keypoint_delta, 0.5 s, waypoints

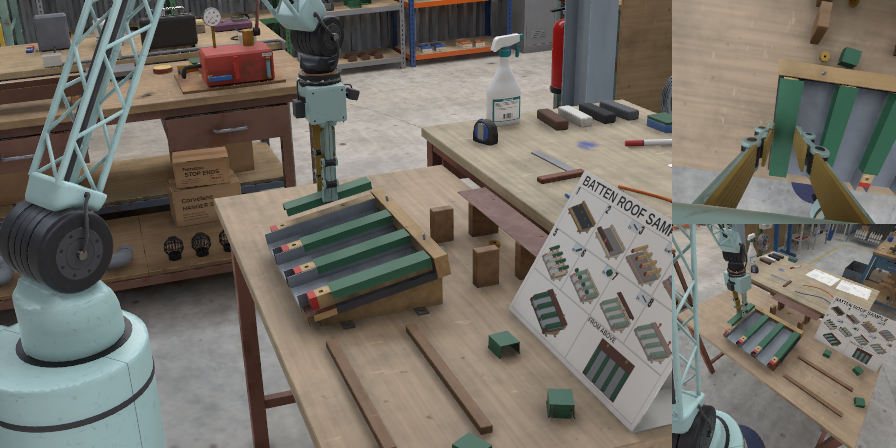R -60 670 1827, 0 100 1, 27 1 -96, 36. Base. Camera 816, -2 38 92, 100 6 0

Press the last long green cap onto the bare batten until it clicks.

R502514501504500489499499507 B500500500
